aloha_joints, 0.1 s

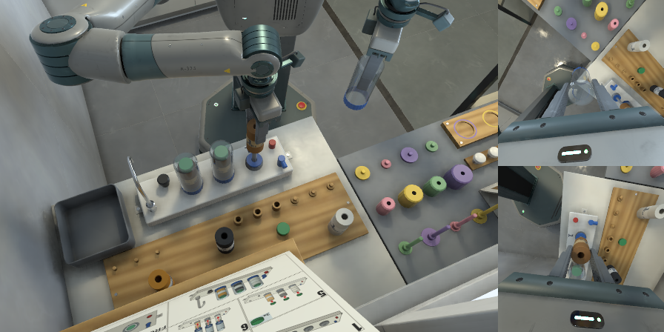R joints 106 22 -88 115 106 -91 161, 479 -34 206, 0 0 -100, 92 38 0, 43. L joints 142 48 -112 135 -53 81 147, 374 216 286, 0 0 -100, 94 -34 0, 57. Torso joints 594. Base. Camera 933 -56 964, -43 1 -90, -1 100 1
[2.484, 0.834, -1.957, 2.350, -0.921, 1.419, 2.573, 0.44, 1.842, 0.391, -1.530, 2.014, 1.854, -1.592, 2.811, 0.34, 0.594, 0.000, 0.000, 0.000]

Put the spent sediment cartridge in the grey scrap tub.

[2.485, 0.833, -1.956, 2.349, -0.920, 1.419, 2.573, 0.36, 1.911, 0.439, -1.477, 1.956, 1.944, -1.672, 2.730, 0.27, 0.594, 0.000, 0.000, 0.000]
